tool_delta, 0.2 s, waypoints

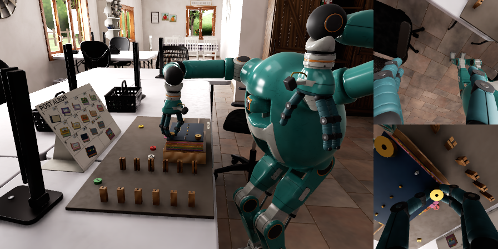R -55 403 958, -4 100 0, -71 -2 -70, 14, tips 0 -16 145, 12 15 146, -12 15 146. L 282 222 556, 0 100 0, -35 0 94, 126, tips 0 75 145, 12 -74 147, -12 -74 147. Base. Camera 1275, 0 35 94, 100 -1 0

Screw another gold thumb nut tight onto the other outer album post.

R502501502502498558486t500511496i500490496m500490496 L500500501500500500500 B500500500
